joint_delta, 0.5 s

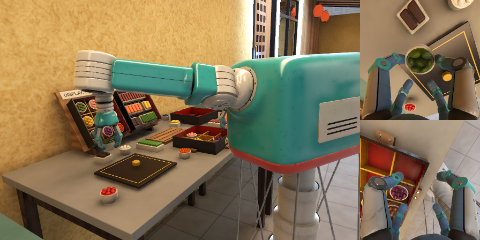R joints 90 30 -78 103 89 -86 -96, 395 -33 867, 0 -1 -100, -99 -10 0, 80, tips 0 -47 123, 47 0 123, 0 46 123, -46 0 123. L joints 61 97 -66 101 -81 77 -30, 407 514 879, 0 0 -100, 66 -75 0, 56, tips 0 41 123, 40 0 123, 0 -29 121, -29 0 121. Torso joints 372. Base. Camera -535 688 1188, 87 -43 -24, -45 -89 -4

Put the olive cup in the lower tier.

R500501500501500500500499t500500500i500500500m500500500r501500500 L566431475547475520409506t500497499i496501499m500494502r494500502 B500500500
